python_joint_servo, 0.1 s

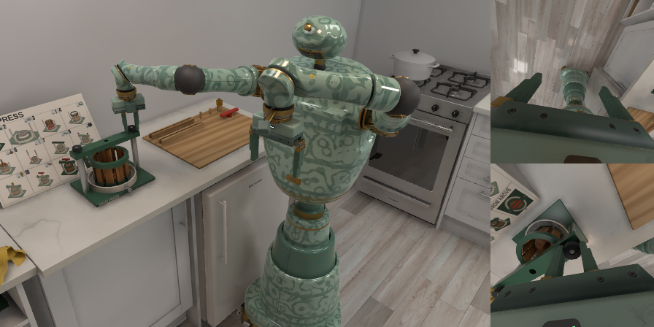R joints 110 3 98 89 45 98 -2, 380 -572 199, 0 0 -100, -89 45 0, 29. L joints 130 23 -107 73 163 -121 89, 505 143 379, 0 0 -100, 0 -100 0, 110. Torso joints 396. Base. Camera 1223 599 894, -68 -52 -52, -61 79 2
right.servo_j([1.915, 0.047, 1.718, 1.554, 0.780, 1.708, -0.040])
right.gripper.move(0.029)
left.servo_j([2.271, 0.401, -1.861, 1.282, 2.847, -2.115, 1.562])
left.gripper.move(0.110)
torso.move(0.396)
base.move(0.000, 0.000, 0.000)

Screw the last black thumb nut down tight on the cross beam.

right.servo_j([1.828, 0.028, 1.625, 1.564, 0.823, 1.821, 0.329])
right.gripper.move(0.000)
left.servo_j([2.270, 0.405, -1.861, 1.284, 2.846, -2.115, 1.560])
